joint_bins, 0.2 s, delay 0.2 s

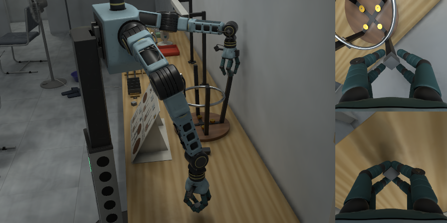R joints 18 82 -92 83 -95 16 45, 181 -525 50, 0 0 -100, -77 64 0, 0, tips 19 -7 130, 19 7 130, -19 8 130, -19 -6 130. L joints 73 5 -75 43 -111 86 69, 598 69 306, 0 -1 -100, 85 53 0, 23, tips 19 20 131, 19 -20 131, -19 -20 131, -19 20 131. Torso joints 919. Base. Camera -217 -1565 1025, 25 85 -46, 95 -31 -5

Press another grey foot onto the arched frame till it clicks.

128 128 128 128 129 128 127 0 128 128 127 128 128 128 128 128 128 128 128 128 128 127 128 127 128 128 128 58 128 128 128 128 128 128 128 128 128 128 128 128 128 128 128 128
